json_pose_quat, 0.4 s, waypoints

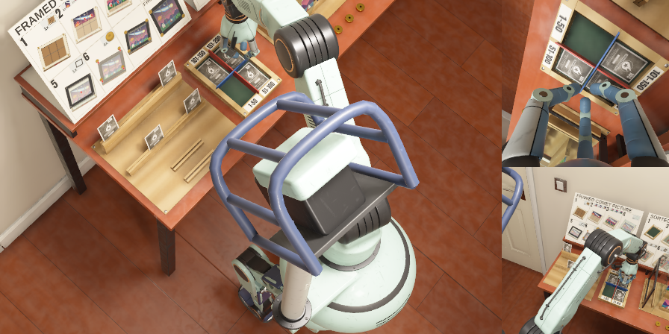R 488 -130 82, -20 -4 -98, 97 16 -20, 17, tips 0 -17 146, 14 9 147, -14 8 146. Base. Camera -124 543 1675, 20 -29 -94, -63 -77 10
{"arm": {"position": [0.488, -0.130, 0.082], "rotation": [0.063, -0.644, -0.758, 0.079], "gripper": 0.017, "thumb": [0.000, -0.017, 0.146], "index": [0.014, 0.009, 0.147], "middle": [-0.014, 0.008, 0.146]}, "base": [0.000, 0.000, 0.000]}

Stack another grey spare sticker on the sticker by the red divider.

{"arm": {"position": [0.479, 0.016, 0.111], "rotation": [0.076, -0.640, -0.760, 0.086], "gripper": 0.018, "middle": [-0.015, 0.008, 0.146]}}
